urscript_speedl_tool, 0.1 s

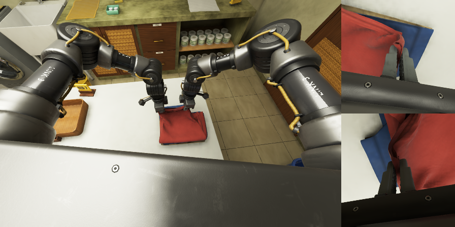R 87 639 379, -5 100 -1, 13 0 -99, 8. L -56 639 363, 5 100 1, -13 0 99, 7. Base. Head 5 62. Camera 787, 0 88 47, 100 0 0

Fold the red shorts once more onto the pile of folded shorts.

speedl(in_tool([0.002, -0.051, 0.068, 0.00, 0.00, 0.00]), a=5) # right
rq_move(245) # right
speedl(in_tool([0.011, 0.058, 0.070, 0.00, 0.00, 0.00]), a=5) # left
rq_move(241) # left
set_base([0.000, 0.000, 0.00])
set_head([0.00, 0.00])
